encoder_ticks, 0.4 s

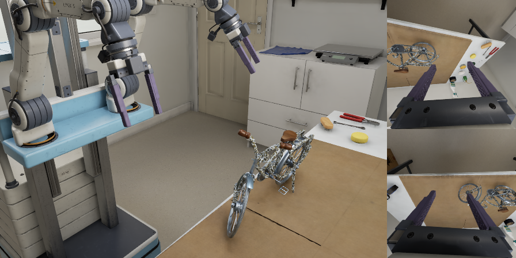R joints -7 17 77 0 71 14, 763 -125 334, 27 3 -96, 10 99 6, 80. L joints 16 13 83 -13 55 8, 769 371 360, 43 31 -85, -36 92 15, 80. Torso joints 607. Camera 1322 -588 623, -59 69 -42, 76 65 -2
1966,2237,2924,2046,2851,2203,80,2231,2192,2992,1904,2671,2134,80,607

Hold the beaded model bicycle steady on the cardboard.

1885,2327,2923,2049,2677,2319,80,2259,2289,3117,1827,2228,2261,80,607
